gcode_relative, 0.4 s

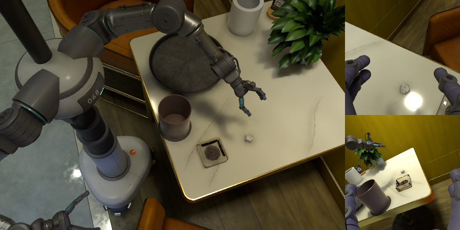R 273 -281 1050, 68 73 -7, 66 -65 -38, 83, tips 0 -50 96, 8 49 97, -8 49 97. L 552 233 1009, 81 -15 -57, -27 -95 -14, 60, tips 0 36 96, 8 -35 97, -8 -35 97. Camera 522 -291 1855, -21 40 -89, 90 45 -1

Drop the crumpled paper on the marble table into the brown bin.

T1 G91 G1 X0.4 Y-0.1 Z-15.6
T2 G91 G1 X0.6 Y-0.1 Z-15.3 A0.0 B0.0 C0.0 S60.7
